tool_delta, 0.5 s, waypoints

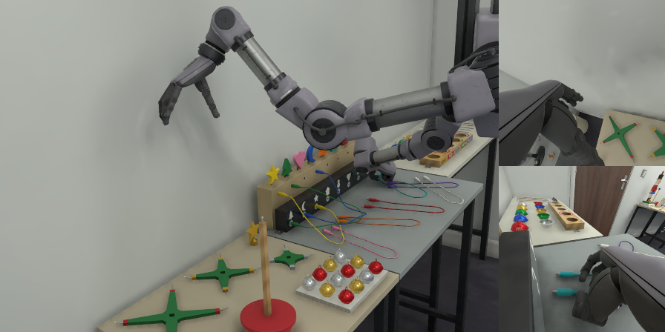R 462 791 1977, -8 89 44, 99 2 15, 6, tips 16 31 108, 22 61 109, 5 43 74, -11 40 66, -27 38 60. L -156 309 1234, 2 99 -10, 98 0 19, 96, tips 15 12 123, 26 -105 124, 5 -106 125, -16 -106 122, -40 -102 103. Base. Camera 806, -2 34 94, 100 6 0

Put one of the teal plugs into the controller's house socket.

R501496521500500499501t500499500i500500500m500500499r500500500l500499500 L500500500 B500500500
